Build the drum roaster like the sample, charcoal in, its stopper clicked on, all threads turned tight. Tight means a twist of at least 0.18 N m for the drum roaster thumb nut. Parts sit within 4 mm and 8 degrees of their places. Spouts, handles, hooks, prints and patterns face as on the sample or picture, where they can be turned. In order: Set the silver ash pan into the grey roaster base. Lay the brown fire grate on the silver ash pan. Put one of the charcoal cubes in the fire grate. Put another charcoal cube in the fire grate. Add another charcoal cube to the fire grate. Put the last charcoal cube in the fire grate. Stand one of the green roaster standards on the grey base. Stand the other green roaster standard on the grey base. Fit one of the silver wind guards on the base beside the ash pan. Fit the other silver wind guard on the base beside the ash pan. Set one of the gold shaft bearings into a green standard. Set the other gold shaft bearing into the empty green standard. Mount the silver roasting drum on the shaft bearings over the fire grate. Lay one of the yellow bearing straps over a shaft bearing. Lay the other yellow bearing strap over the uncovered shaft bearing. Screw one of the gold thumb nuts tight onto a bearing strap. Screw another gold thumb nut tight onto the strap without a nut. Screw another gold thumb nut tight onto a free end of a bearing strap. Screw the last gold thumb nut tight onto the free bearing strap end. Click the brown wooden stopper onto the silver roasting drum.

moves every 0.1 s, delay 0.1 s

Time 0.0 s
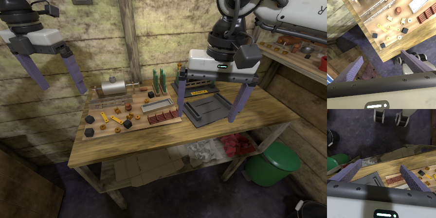C543 R530573320500600500401500517128e594518283 L419568346500600500599500483128e387502278 E509543

hold
R500497500 L500497500
R500490500e500491500 L500490500e500491500
R500482500e500482500 L500482500e500482500
R500479500e500478500 L500478500e500478500
R500480500e500479500 L500480500e500479500
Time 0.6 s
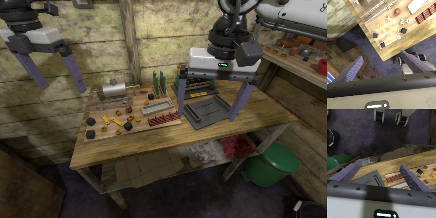C543 R530573320500600500401500517128e594519283 L419568346500600500599500483128e387503278 E509543

R500485500e500483500 L500485500e500482500
R500493500 L500493500e499491500
hold
hold
hold
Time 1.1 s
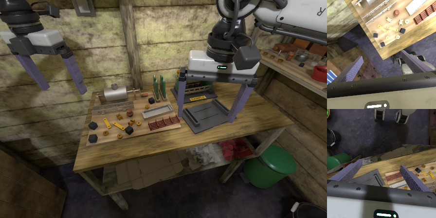C543 R530574320500600500401500517128e594518283 L419569346500600500599500483128e387502278 E509543

hold
hold
B500500504
B500500513
B500500523
L499500499 B500500533
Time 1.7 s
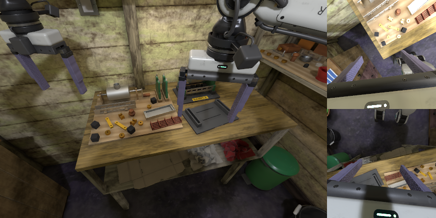C543 R530574320500600500401500517128e594518282 L419568346500600500599500483128e387502279 E509543

R499500500 L499500499 B500500542
B500500550
R499500500 L499500500 B500500558
L499500500 B500500564
R499499500 L499500499 B500500570
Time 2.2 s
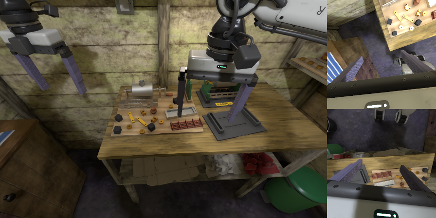C543 R530574320500600500401500517128e595518280 L418568346500600500599500483128e388502281 E509543

B500500574
B500500577
B500500579
L500500500 B500500580
B500500579
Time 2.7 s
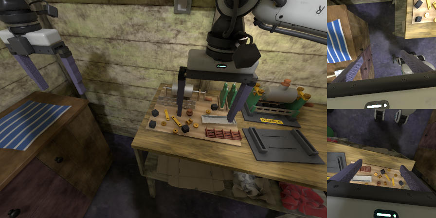C543 R529573320500600500401500517128e595518280 L418568346500600500599500483128e388502281 E509543

B500500577
B500500573
B500500569
B500500564
B500500557
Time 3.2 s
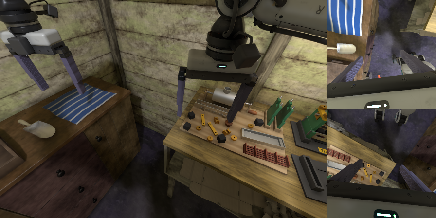C543 R529573320500600500401500517128e595518280 L418569346500600500599500483128e388502280 E509543

B500500550
L501500500 B500500542
B500500532
R501500500 L501500501 B500500522
B500500513
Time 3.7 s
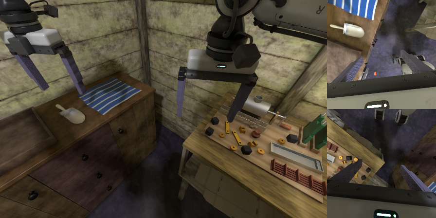C543 R530573320500600500401500517128e594518282 L418569346500600500599500483128e387502279 E509543

L502500501
R501500499 L501500500
hold
R500500500
hold
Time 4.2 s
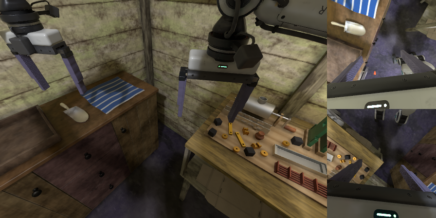C543 R530573320500600500401500517128e594518283 L419569346500600500599500483128e387502278 E509543

hold
hold
hold
B501500506
B504500518
B507500533
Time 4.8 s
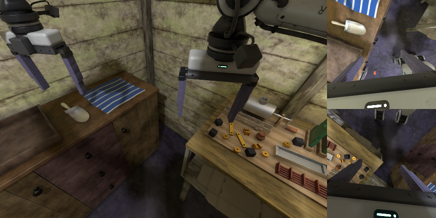C543 R530573320500600500401500517128e594518282 L419568346500600500599500483128e387502279 E509543

R499500501 L498501500 B510500547
B513501558
R498500500 B515501566
B515501570
B515501571
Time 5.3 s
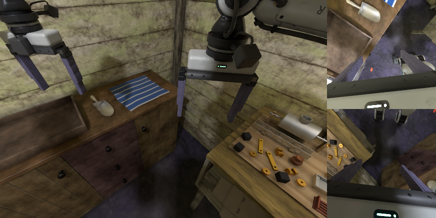C543 R529573320500600500401500517128e595518279 L418569346500600500599500483128e388502280 E509543

B514501568
B513501562
B511501553
R501500500 B509500541
B506500527
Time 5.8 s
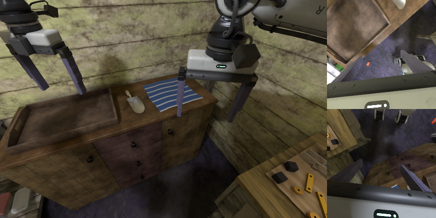C543 R529573320500600500401500517128e595518281 L418569346500600500599500483128e388502279 E509543

B503500512
R502500499 L502499500 B502500498
B505500486
L501500501 B509500474
L501501502 B513500463
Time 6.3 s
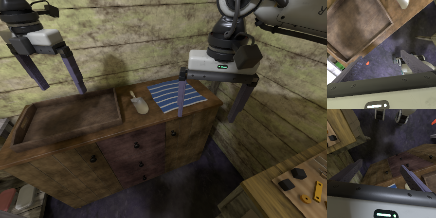C543 R530573320500600500401500517128e593518283 L419568346500600500599500483128e386502277 E509543

R501500501 B517499454
B521499445
L502500501 B523499437
B525498431
B526498426
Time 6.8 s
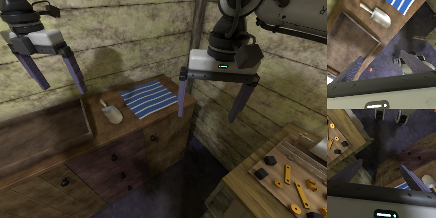C543 R530573320500600500401500517128e592518284 L419569347500600500599500483128e386502274 E509543

B528498423
R501500500 B528498422
B528498423
B527498426
R500500499 B525498430
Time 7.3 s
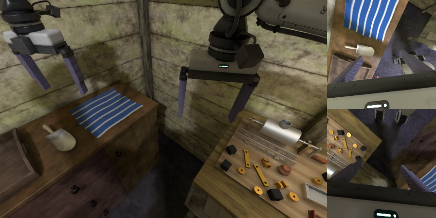C543 R530573320500600500401500517128e592518283 L419569347500600500599500483128e385502274 E509543

B523498435
B520499442
B518500451
B514500461
R499500500 L498500499 B510499472
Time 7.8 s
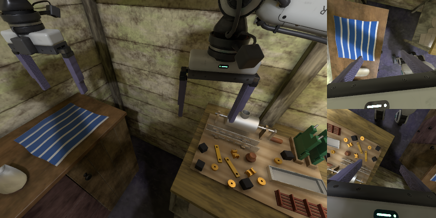C543 R530573320500600500401500517128e593518283 L419569347500600500599500483128e386502276 E509543

B506499483
R499499499 L499499498
hold
hold
R500500500
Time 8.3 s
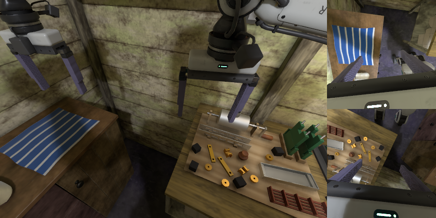C543 R530573320500600500401500517128e594518283 L419569346500600500599500483128e387502278 E509543

hold
hold
hold
E497500
E481503
E452506
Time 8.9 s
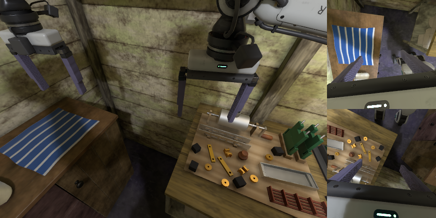C543 R529573320500600500401500516128e594518283 L418569346500600500599500484128e387502277 E509543

E417511
E387515
E369517
E365518
E375516
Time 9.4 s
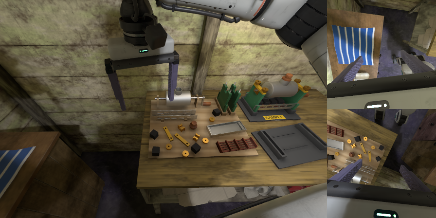C547 R482572324500600500406500466128e557517323 L373567291500600500594500535128e379501216 E480547

E399513
E434509
hold
hold
hold
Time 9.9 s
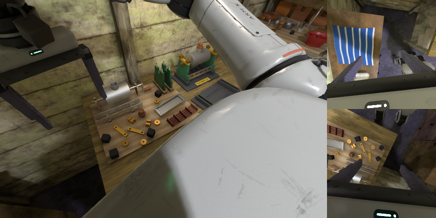C550 R445571308500600500429500429128e513516339 L360566232500600500570500571128e397500167 E455550

hold
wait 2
R505497505500504500460
R511496510500508500460
R517504516500513500460
R522515521500517500500
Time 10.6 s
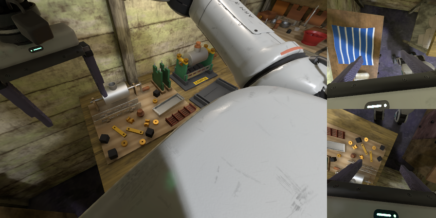C550 R447570310500600500426500433128e515516340 L360566231500600500570500572128e398500166 E454550

R524521523500518500460
R524522523500518500475
R524522523500518499500
R524521523500518499500
R524521523500518500500
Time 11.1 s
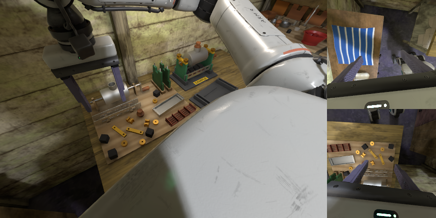C550 R460580322500600500408500461084e530521347 L360566231500600500570500572128e398500166 E454550

R524521523500518500500e530507505
R524522523500518500500e531509504
R524521523500518500500e530512503
R524521522500518499500e528512502
R524521523500519499500e526509500
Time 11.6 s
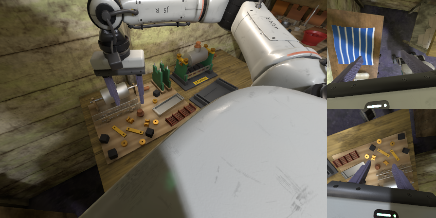C550 R473592334499600500400499495071e547527350 L360566231500600500570500572128e398500166 E454550

R524521523500519500500
R524521523500518500500
R524521523501518500500
R523521523501518500500
R523521523500518500500
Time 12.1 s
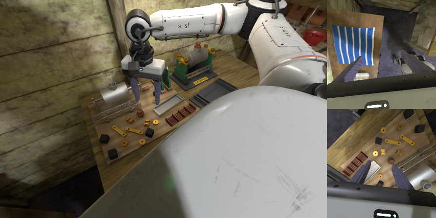C550 R486604347500600500405500530071e562533349 L360567231500600500570500572128e398500166 E454550

R524521523500518500500
R524521523500518500500
R524521523500518500500
R524522522500518500500
R523522522501517499500
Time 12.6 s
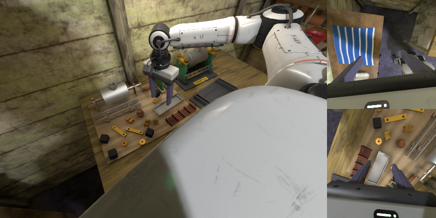C550 R499616360499600499420500561071e573538346 L360566231500600500570500572128e398500166 E454550

R518522517501514499500
R511520511500509500500
R505512506500504500500
hold
hold
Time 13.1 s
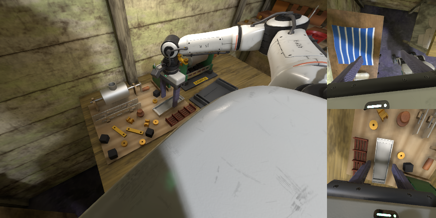C550 R508626367500600500436500576071e577541344 L360566231500600500570500572128e398500166 E454550

hold
hold
R501507500
R501514500
R501517500500500501500
R500515501e496500502
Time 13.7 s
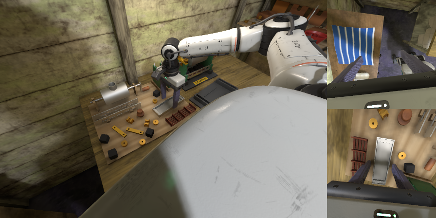C550 R508629367500600500436500576071e576542344 L360566231500600500570500572128e398500166 E454550

R500509500
R499502500
hold
R500500500500500500475
hold
R500500500
hold
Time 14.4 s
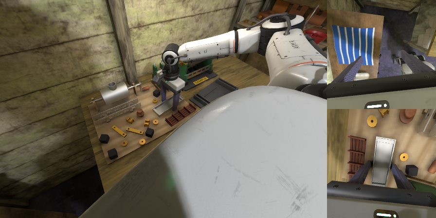C550 R508633368499600500435500576071e576541345 L360566231500600500570500572128e398500166 E454550

hold
hold
R500498500
R500487500
R502475501
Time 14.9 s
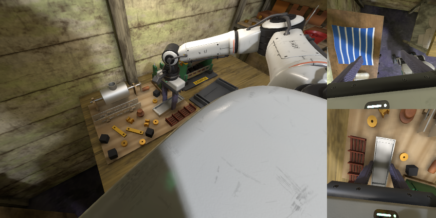C550 R508633367500600500435500576054e576541345 L360566231500600500570500572128e398500166 E454550

R515471505
R531474509
R542484513
R547494514
R549499515
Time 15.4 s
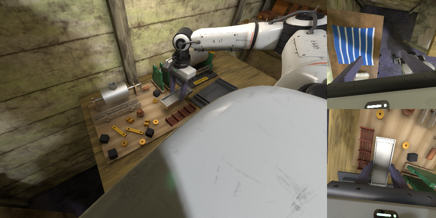C550 R520621371499600500435499576054e587539339 L360566231500600500570500572128e398500166 E454550

R549501515
R549501515
R549501516500499499500
R549501516
R548502515
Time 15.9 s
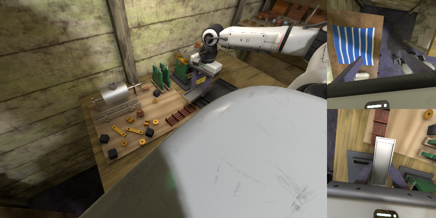C550 R547621379499600500435500576054e600540328 L360566231500600500570500572128e398500166 E454550

R548502515
R546503514e510503488
R534506510
R521509507
R510507503
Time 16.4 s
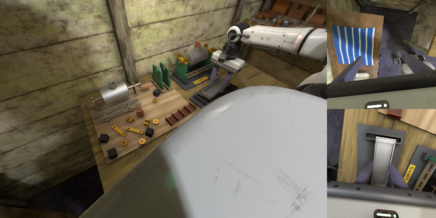C550 R571623387499600500435500576054e606540322 L360565231500600500570500572128e398500166 E454550

hold
R499499500
hold
hold
hold
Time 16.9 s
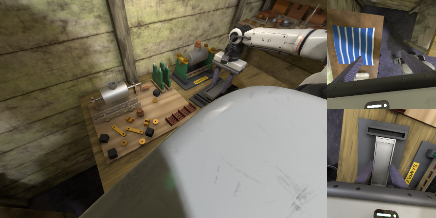C550 R573625388500600500435500576054e606540322 L360565231500600500570500572128e398499166 E454550

R500504500
R499509500500500501500
R499511500
R500511499
R500510500
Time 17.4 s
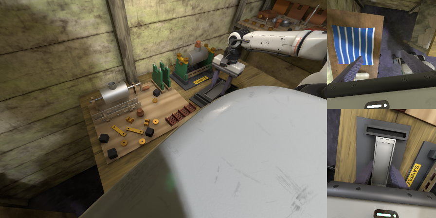C550 R573629387499600500435500576054e605540323 L360565231500600500570500572128e398499166 E454550

R500509500
R500507500
R500504500
R500502500
hold
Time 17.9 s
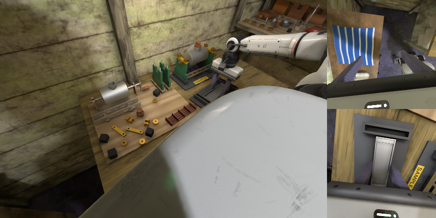C550 R573632388499600500435500576054e605540324 L360565231500600500570500572128e398500166 E454550

hold
R500500500500500500500
hold
hold
hold
R500500500500500500510
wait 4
R500490500
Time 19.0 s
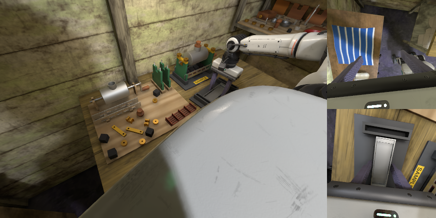C550 R573632388500600500435500576064e605540324 L360565231500600500570500572128e398499166 E454550

R499477499500500500460
R494475495500506500460
R487482490500513500460
R482490487499517500466
R480495487499518500500
